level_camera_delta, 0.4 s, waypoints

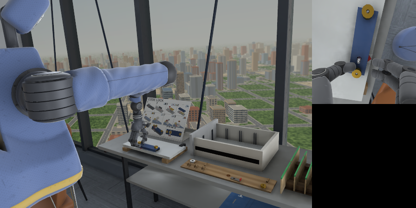R -151 624 1513, 0 100 0, -53 0 -85, 38, tips 0 -32 159, 15 29 160, -15 29 160. Base. Camera 684, -2 23 97, 100 8 0

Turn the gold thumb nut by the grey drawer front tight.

R484501531500500500498t500501499i500500500m500501499 B500500500
